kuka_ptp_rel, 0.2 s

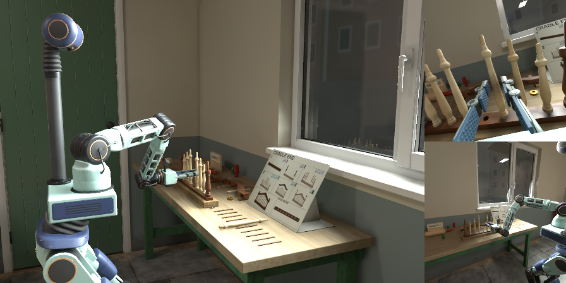R joints -27 78 36 96 22 -98 145, 574 425 132, 99 13 1, 13 -99 0, 30. Torso joints 326. Base. Camera -91 -1441 592, 38 92 -15, 93 -38 0

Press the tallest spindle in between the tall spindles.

PTP_REL {A1 0.10, A2 -1.27, A3 0.90, A4 3.12, A5 1.48, A6 -1.27, A7 0.32}
